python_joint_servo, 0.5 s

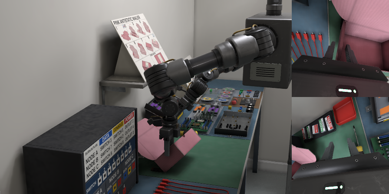R joints 47 41 -80 103 -28 -45 115, 551 -181 119, 56 25 -79, 4 -96 -28, 43. L joints 71 35 -107 106 -67 -24 156, 422 239 103, 2 0 -100, -5 -100 0, 33. Torso joints 928. Base. Camera -169 1807 814, 39 -88 -27, -91 -40 -1
right.servo_j([0.822, 0.712, -1.398, 1.790, -0.486, -0.786, 2.005])
right.gripper.move(0.043)
left.servo_j([1.235, 0.610, -1.860, 1.858, -1.169, -0.413, 2.725])
left.gripper.move(0.033)
torso.move(0.928)
base.move(0.000, 0.000, 0.000)

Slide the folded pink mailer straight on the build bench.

left.gripper.move(0.000)
